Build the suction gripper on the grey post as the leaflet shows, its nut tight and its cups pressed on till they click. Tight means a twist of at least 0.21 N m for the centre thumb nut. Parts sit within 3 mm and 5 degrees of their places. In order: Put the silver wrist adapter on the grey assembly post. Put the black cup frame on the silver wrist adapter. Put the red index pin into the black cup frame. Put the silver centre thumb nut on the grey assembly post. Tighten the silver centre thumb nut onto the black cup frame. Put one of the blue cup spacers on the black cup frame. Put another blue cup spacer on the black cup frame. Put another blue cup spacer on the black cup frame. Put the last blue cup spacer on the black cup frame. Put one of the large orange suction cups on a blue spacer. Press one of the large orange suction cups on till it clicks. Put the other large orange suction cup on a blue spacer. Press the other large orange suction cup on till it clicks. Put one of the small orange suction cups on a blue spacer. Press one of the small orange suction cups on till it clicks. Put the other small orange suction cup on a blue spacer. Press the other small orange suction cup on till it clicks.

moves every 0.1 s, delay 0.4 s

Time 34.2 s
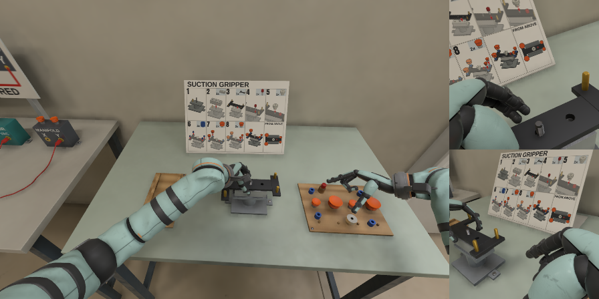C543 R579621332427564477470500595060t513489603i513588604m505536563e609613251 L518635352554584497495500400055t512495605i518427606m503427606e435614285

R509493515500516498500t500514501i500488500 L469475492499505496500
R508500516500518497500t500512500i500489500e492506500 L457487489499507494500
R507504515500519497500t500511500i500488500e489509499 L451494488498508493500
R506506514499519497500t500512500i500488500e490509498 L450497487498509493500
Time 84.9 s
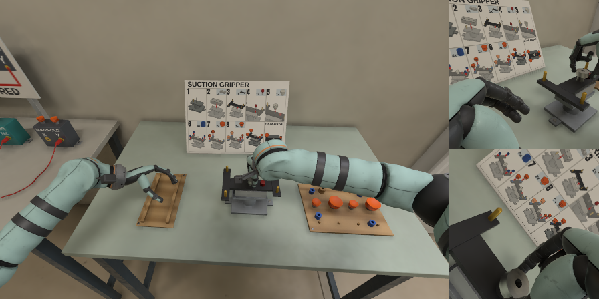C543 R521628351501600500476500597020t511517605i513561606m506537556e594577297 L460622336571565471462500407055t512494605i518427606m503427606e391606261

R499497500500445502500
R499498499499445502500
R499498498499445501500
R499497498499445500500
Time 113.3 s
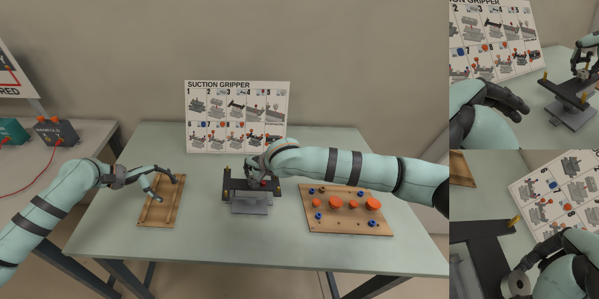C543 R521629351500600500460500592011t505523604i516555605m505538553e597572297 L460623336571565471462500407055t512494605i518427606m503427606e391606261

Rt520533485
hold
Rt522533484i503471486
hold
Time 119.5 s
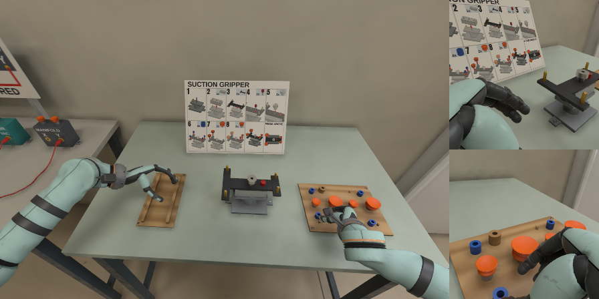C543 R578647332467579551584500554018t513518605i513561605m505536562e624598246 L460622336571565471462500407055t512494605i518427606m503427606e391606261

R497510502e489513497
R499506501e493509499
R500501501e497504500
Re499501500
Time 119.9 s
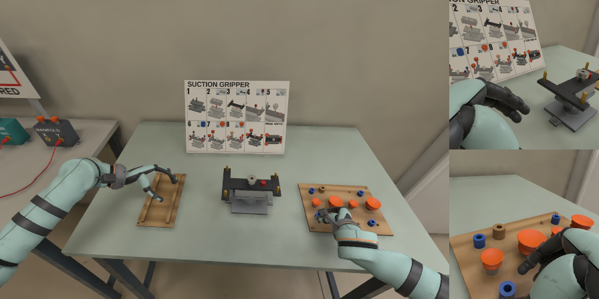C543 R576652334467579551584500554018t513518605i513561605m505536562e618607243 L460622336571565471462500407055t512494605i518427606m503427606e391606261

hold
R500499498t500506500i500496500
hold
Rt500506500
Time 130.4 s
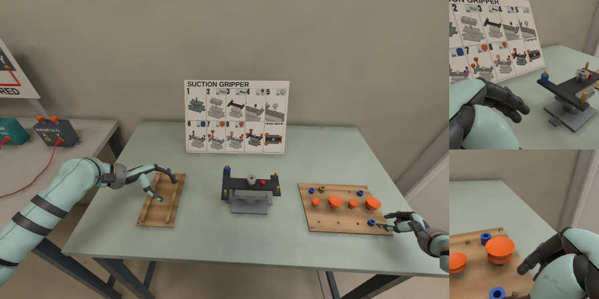C543 R619647326458578546575501567018t512518605i513561606m506537562e633582225 L460622336571565471462500407055t512494605i518427606m503427606e390606261

hold
R498498500
hold
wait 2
R498504501
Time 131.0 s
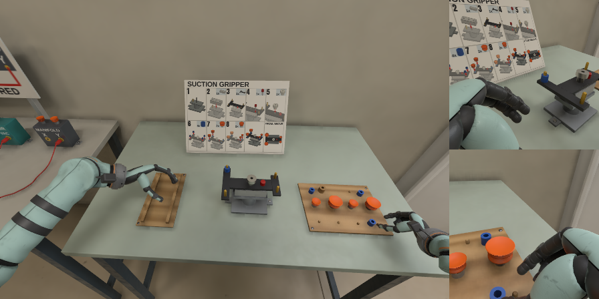C543 R619647327458578546575500566018t512518605i513561606m506536562e633582225 L460622336571565471462500407055t512494605i518427606m503427606e390606261

R496510503
R495512504
R494513504
R495511504
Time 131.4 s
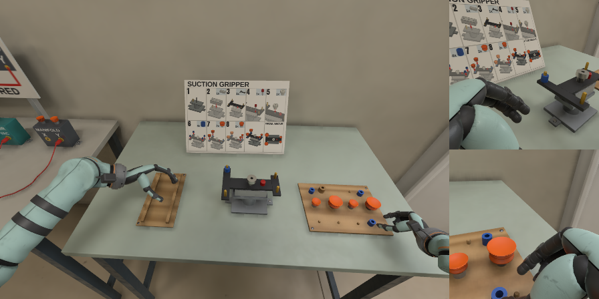C543 R618648327458578546575500566018t512518605i513561606m506536562e633583225 L460622336571565471462500407055t512494605i518427606m503427606e390606261

R497507502e496507504
R499503500e498503502
Re499502501
R499499499
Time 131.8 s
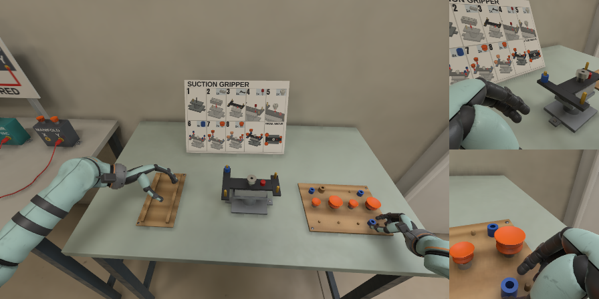C543 R616654329458578546575500567018t512518605i513561606m506536562e631589227 L460622336571565471462500407055t512494605i518427606m503427606e390606261

Rt500503500i500495500
Rt500506500i500493500
hold
Rt500505500i500493500
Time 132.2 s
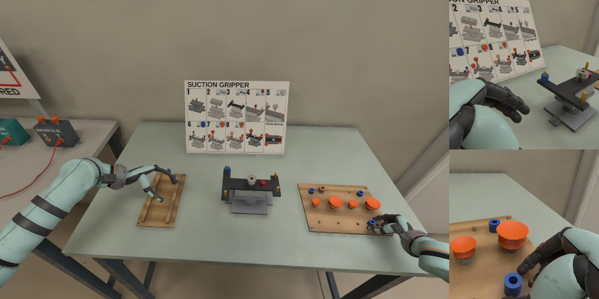C543 R616655330458578546575500566018t512518605i513561606m506536562e630591228 L460622336571565471462500407055t512494605i518427606m503427606e391606261

Rt500504500i500493500
Rt500504500i501493500
Rt500501500i501496499
Rt500503499i501495498m500500499
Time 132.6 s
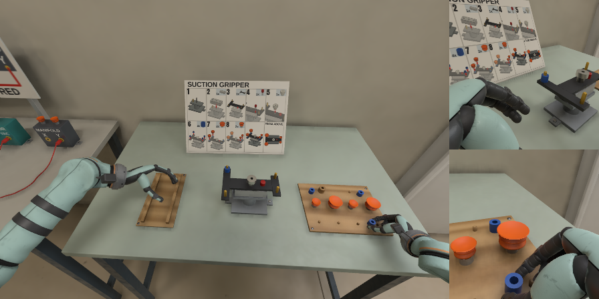C543 R616655330458578546575500566009t513523605i513554606m506536562e630591228 L460622336571565471462500407055t512494605i518427606m503427606e391606261

Rm500500498
Ri500497499
Rm500500498
hold
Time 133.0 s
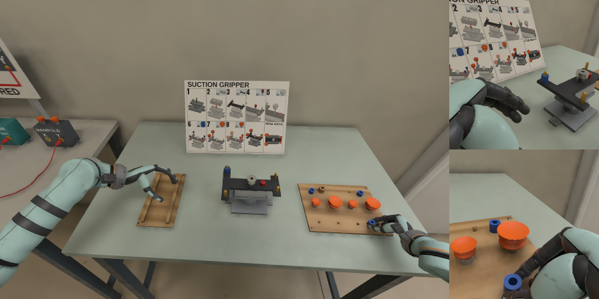C543 R616655330458578546575500566007t513524605i513550606m506537562e630591228 L460622336571565471462500407055t512494605i518427606m503427606e391606261

hold
R500490499
R498481500
R491475503e507484504
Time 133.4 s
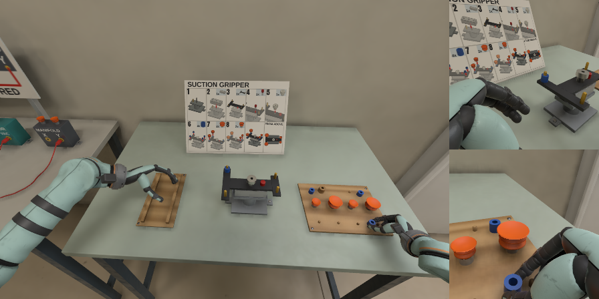C543 R616655330458578546575500566007t513524605i513550606m506537560e630591228 L460622336571565471462500407055t512494605i518427606m503427606e391606261

R481471506501499500500
R472468510500497500500
R465467513500496500500
R461469514500496500500
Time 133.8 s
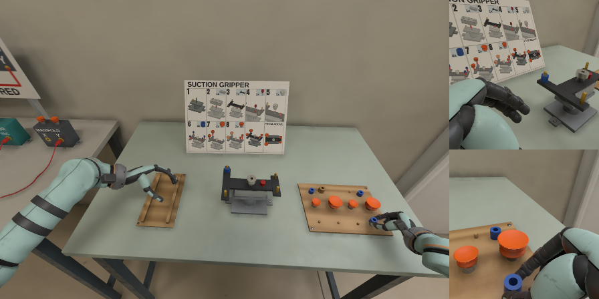C543 R614649330459578546575500566007t512524605i513550606m506537559e632586228 L460622336571565471462500407055t512494605i518427606m503427606e390606261

R460472514500496500500
R458475515500496501500e495505526
R456479516500496501500e492509529
R455483516500495500500e488515531
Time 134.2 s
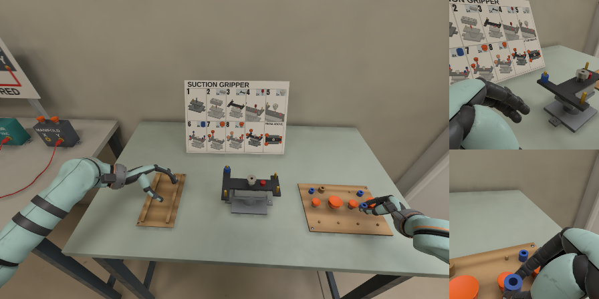C543 R600635336457578544572500570007t512524605i513550606m506537559e633584234 L460622336571565471462500407055t512494605i518427606m503427606e391606261

R454485516500496500500e484518533
R453488517500496500500e480519534
R453491517500496500500e476518534
R453492517500496500500e474516534
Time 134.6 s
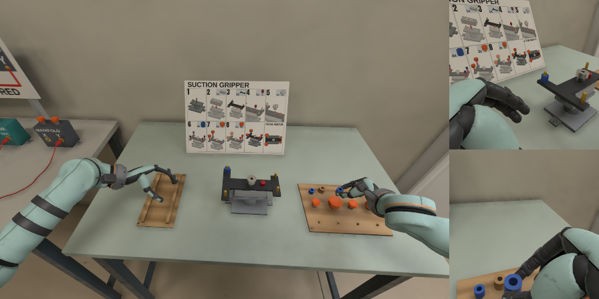C543 R580627342454578541567500574007t512524605i513550606m506537559e629588247 L460622336571565471462500407055t512494605i518427606m503427606e391606261

R454492516501496500500e472514534
R456494516501496500500e471512531
R460497514500497501500e472509527
R473502509500498501500
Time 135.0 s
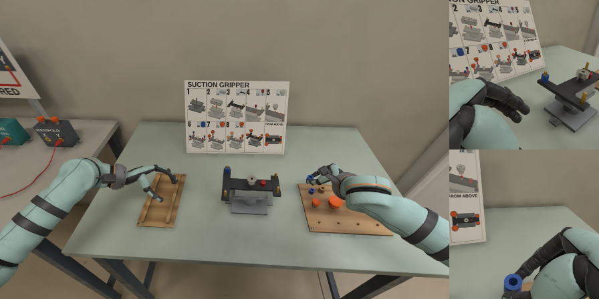C543 R560623350452579538563500578007t512524605i513550606m506537559e618596262 L460623336571565471462500407055t512494605i518427606m503427606e391606261

R487507504t501503499
R496505500
R500501499
hold
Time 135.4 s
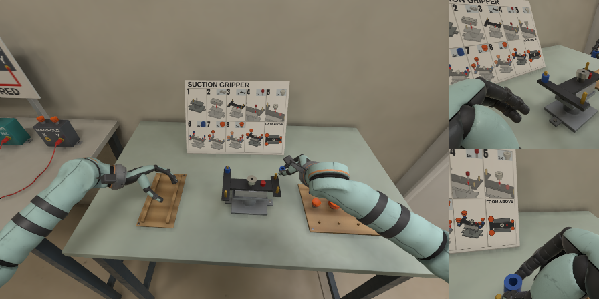C543 R543623356450578536559501581007t512524605i513550606m506537559e607600272 L460623336571565471462500407055t512494605i518427606m503427606e391606261

hold
hold
hold
R501499498
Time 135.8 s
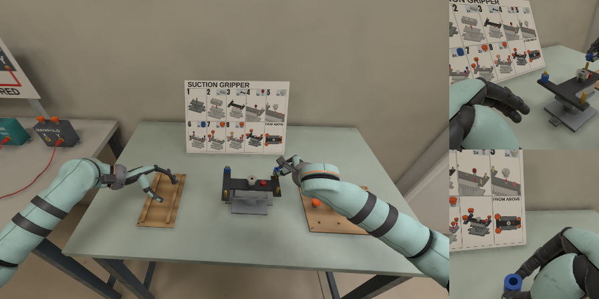C543 R542624356449578536559500581007t513524604i513550606m506537559e606602273 L460623336571565471462500407055t512494605i518427606m503427606e391606261

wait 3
R501499500
R502500501500500499500
R501501500
R500502499
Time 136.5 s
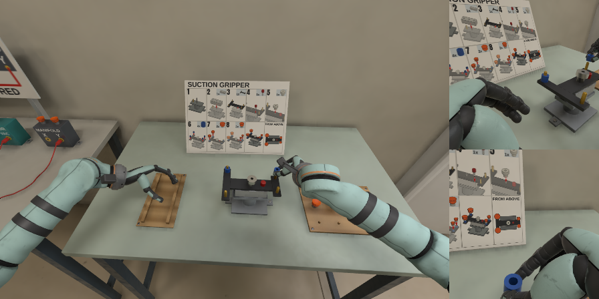C543 R542625356449578536559500581007t513524604i513550606m506537559e606602273 L460623336571565471462500407055t512494605i518427606m503427606e391606261

R500503499
R501504499
R501507499
R500510499
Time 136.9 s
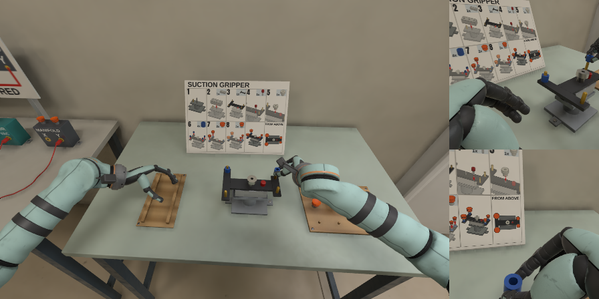C543 R542626357450579536559500581007t513524604i513550606m506537559e606602273 L460623336571565471462500407055t512494605i518427606m503427606e391606261

R500511498
R500510498
R500506499
R501501499501500500500
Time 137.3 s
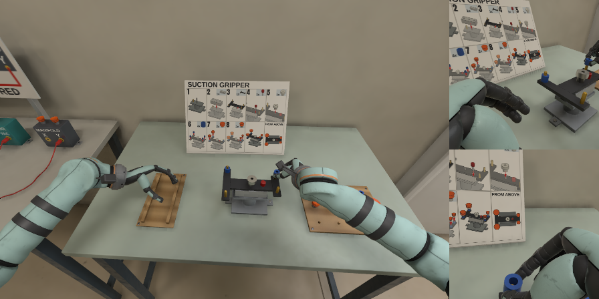C543 R542629357450579536559500581007t513524604i513550606m506537559e606603272 L460623336571565471462500407055t512494605i518427606m503427606e391606261

hold
hold
R500498499t500502500i500498500
Rt500501500i500499500
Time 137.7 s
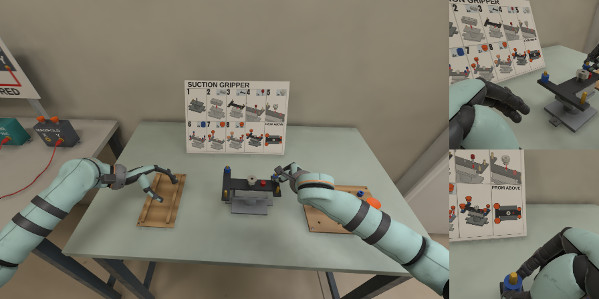C543 R542633357450579536559500581007t513524604i513550606m506537559e605604271 L460623336571565471462500407055t512494605i518427606m503427606e391606261

Rt500499500i500501500
R501498499t500499500
Rt500498500i500502500
Rt500497500i500503500
Rt500494500i499507500m500500501
Rt500495500i500508499m500500502
Rt500498500
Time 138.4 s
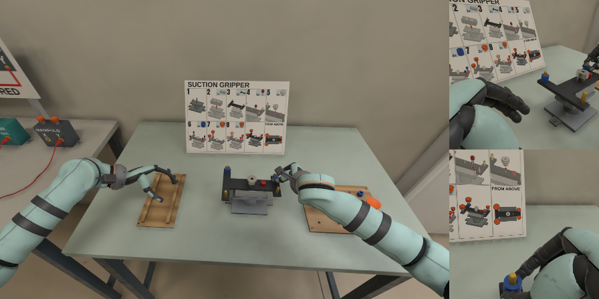C543 R542632357450578537559499581009t513522604i513551606m506537559e605604271 L460623336571565471462500407055t512494605i518427606m503427606e391606261

Rt500501500m500500502
R500497499
R501491499
R504484498t500499500i500501500
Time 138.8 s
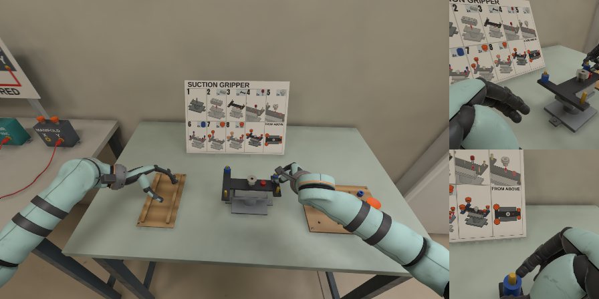C543 R542632357450578537559499581017t513518604i513558605m506537561e605605271 L460623336571565471462500407055t512494605i518427606m503427606e391606261

R514481497499498499500e515485501
R526482498499497499500e523479497
R538490500499496499500e527478489
R545501500498495498500e527478484
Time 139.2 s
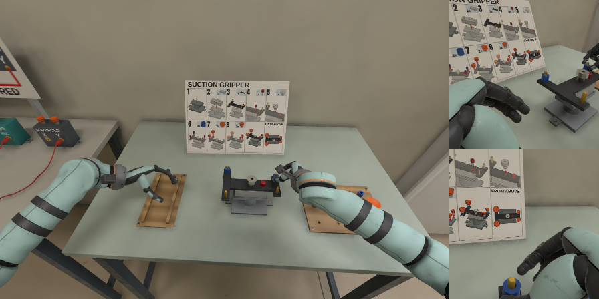C543 R543630357450578537559499581017t513519605i513560605m506537562e605604271 L460623336571565471462500407055t512494605i518427606m503427606e391606261

R547508500498495497500e524479483
R546513501498495497500e520482485
R542519501499495497500e514487488
R538525500499496497500
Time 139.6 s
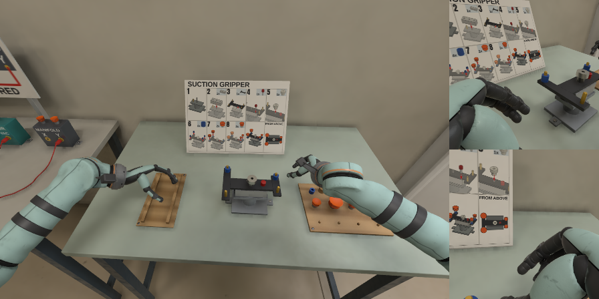C543 R558625356450580532554500584018t513518604i513561605m506537562e617594267 L460622336571565471462500407055t512494605i518427606m503427606e391606261

R529528500498496498500
R519529501499497499500
R509524501500499499500
R501517500
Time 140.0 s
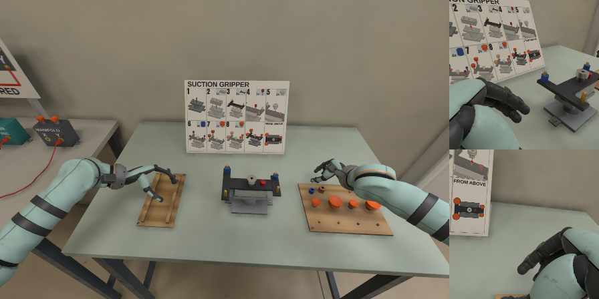C543 R577634357452583527547500588018t513518604i513561605m506537562e624588261 L460622336571565471462500407055t512494605i518427606m503427606e390606261

R499509499
R498502499
hold
hold
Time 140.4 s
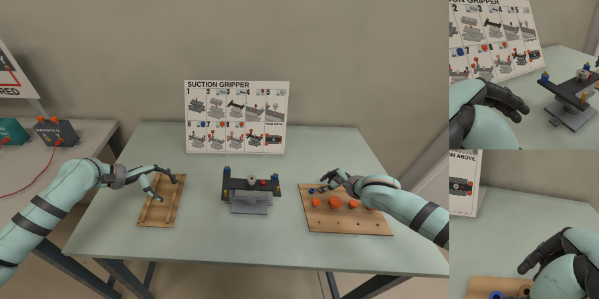C543 R582645358452584524545500589018t513518604i513561605m506537562e622591261 L460622336571565471462500407055t512494605i518427606m503427606e390606261

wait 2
R498504500
R495510501
R494513502
R494514502
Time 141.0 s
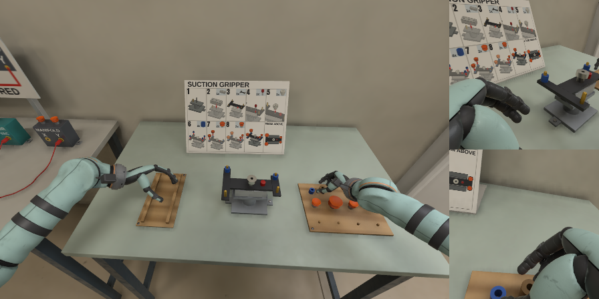C543 R581646358452584524545500589018t513518604i513561605m506537562e622592261 L460622336571565471462500407055t512494605i518427606m503427606e391606261

R495511501
R496508501
hold
hold
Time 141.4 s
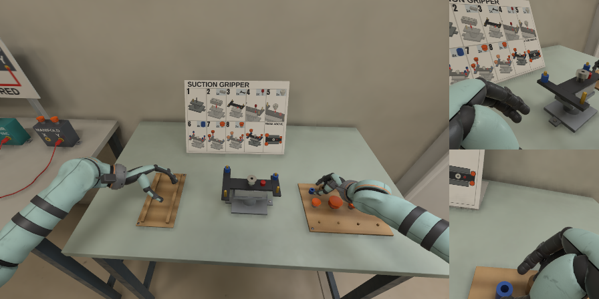C543 R579651359452584524545500589018t513518604i513561605m506537562e619596262 L460622336571565471462500407055t512494605i518427606m503427606e391606261

hold
Rt500505500i500496500
R500499499
Rt500505500
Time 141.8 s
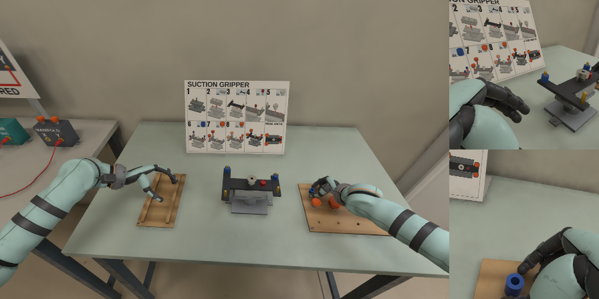C543 R578655360452584524545500589018t513518604i513561605m506537562e617597262 L460622336571565471462500407055t512494605i518427606m503427606e391606261

Rt500505500i500496500
Ri500496500
Rt500504500i500496500
Rt500504500i500496500
Rt499504500i500496500
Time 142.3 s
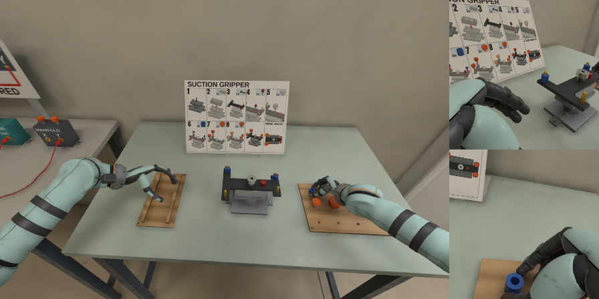C543 R578655360452584524545500589012t513522605i513557605m506537562e617598262 L460622336571565471462500407055t512494605i518427606m503427606e391606261

Rt500501500i500499500
Rt500502499i500498499m500500499
Rm500500498
Rt500505499i500496499
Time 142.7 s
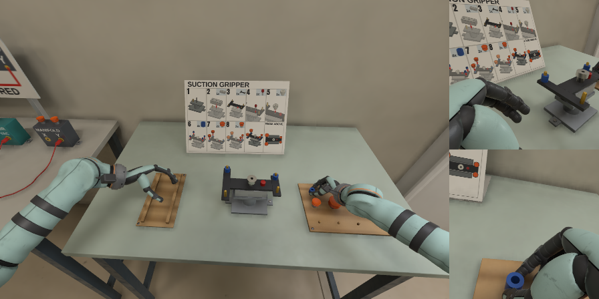C543 R578655360452584525545500589006t513526605i513553605m506537562e617598262 L460622336571565471462500407055t512494605i518427606m503427606e391606261

Rm500500498
hold
Rt500504499
R500494499
R500486499
R495476498500499500500
R486469495500498500500
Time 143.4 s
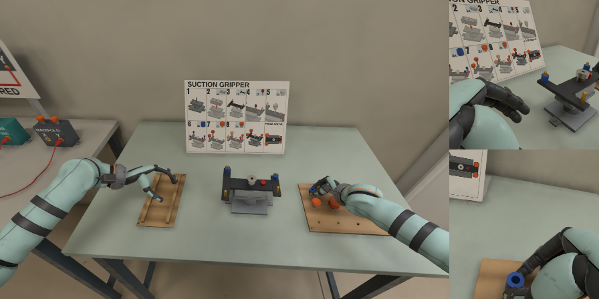C543 R578655360452584525545500589005t513527605i513553605m506537560e617598262 L460622336571565471462500407055t512494605i518427606m503427606e391606261

R477465493500498500500e505488504
R469462492500497500500e503488507
R464462491500497500500e500491510
R460465490500496500500
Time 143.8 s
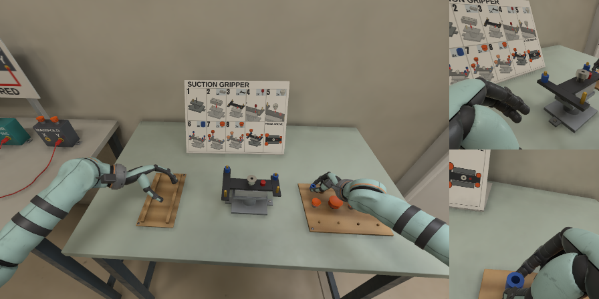C543 R576648359452584524544500590005t513527605i513553605m506537560e619595262 L460622336571565471462500407055t512494605i518427606m503427606e390606261

R457470489500496501500
R454475488499496501500
R452480487500496500500
R451485487500497500500
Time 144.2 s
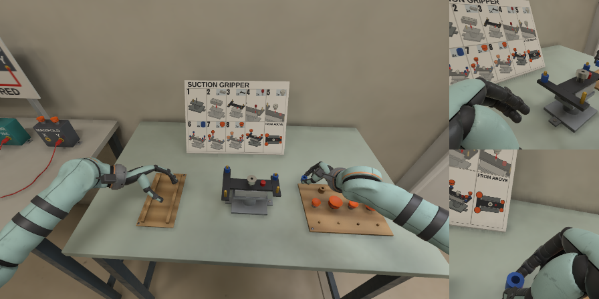C543 R560630355451584522540499592005t513527605i513553605m506537560e620590266 L460622336571565471462500407055t512494605i518427606m503427606e391606261

R450489487500497500500
R449492486500496500500e472510522
R449493486500496501500e469509521
R449494486500496500500e465510520
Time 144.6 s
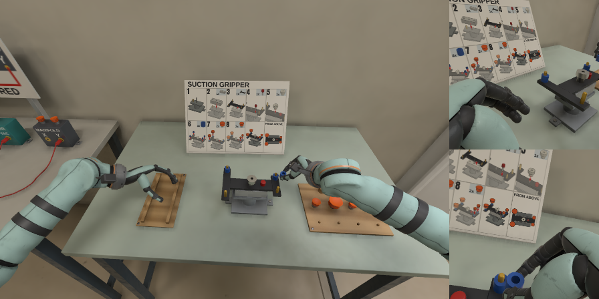C543 R539622349450584519535500593005t513527605i513553605m506537560e612594273 L460622336571565471462500407055t512494605i518427606m503427606e391606261

R451495487500497500500e464510518
R454499488500497501500e464510514
R466505490e473509507
R483512494500498500500
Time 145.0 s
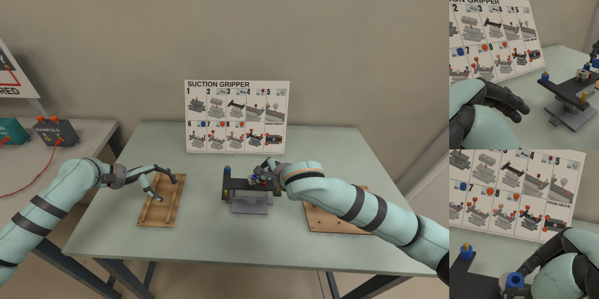C543 R517619343449584516530500595005t513527605i513553605m506537560e599598282 L460622336571565471462500407055t512494605i518427606m503427606e391606261

R496513497
R501506498
hold
hold
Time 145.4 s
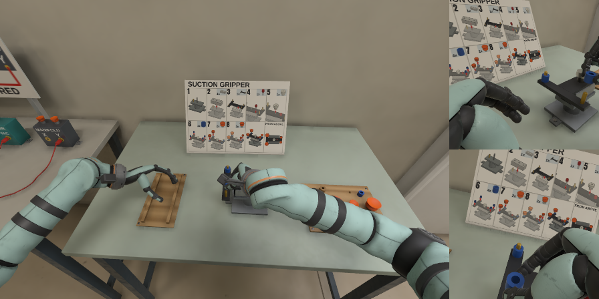C543 R502622339448584515527500596005t513527605i513553605m506537560e588602286 L460622336571565471462500407055t512494605i518427606m503427606e391606261

hold
R501499499501500500500
R501500498
R501501498501500500500
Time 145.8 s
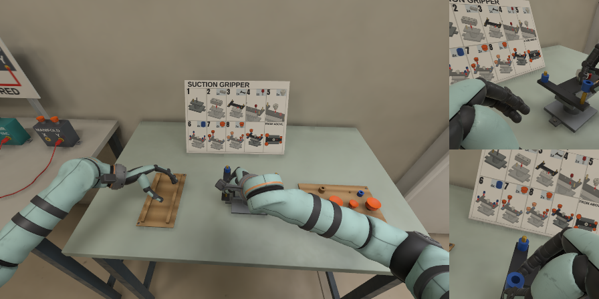C543 R502624339448584514527500596005t513527605i513553605m506537560e587603285 L460622336571565471462500407055t512494605i518427606m503427606e391606261

R501502498
R501503499
R501504499
R501507499
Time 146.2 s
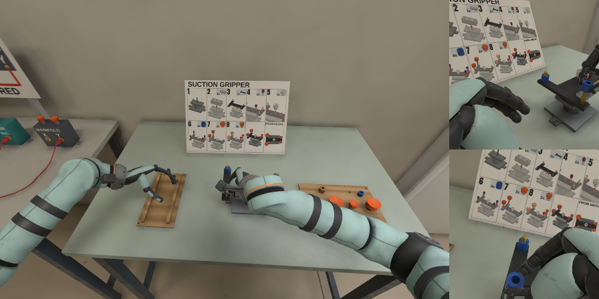C543 R502625339448584515527499596005t513527605i513553605m506537560e587604284 L460622336571565471462500407055t512494605i518427606m503427606e391606261

R501510499
R501511499
R501510499
R501505499
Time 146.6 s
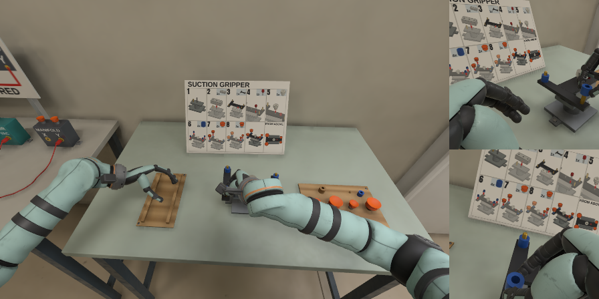C543 R502627339448584515527499596005t513527605i513553605m506537560e588604284 L460622336571565471462500407055t512494605i518427606m503427606e391606261

hold
hold
Rt500502500i500498500
Rt501500500i500499500
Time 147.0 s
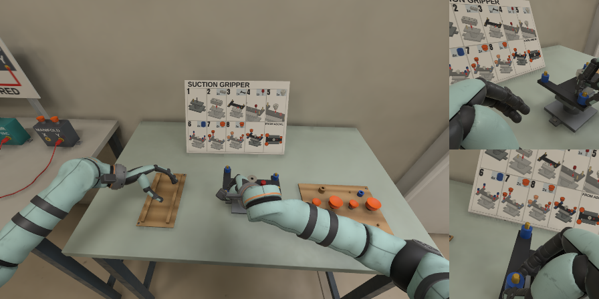C543 R502632339448584515527499596005t513527605i513553605m506537560e587606282 L460622336571565471462500407055t512494605i518427606m503427606e391606261

R501498499t500499500i500501500
Rt500498500i500502500
Rt500498500i500503500
Rt500497500i500503500
Rt500494500i500505500m500500501
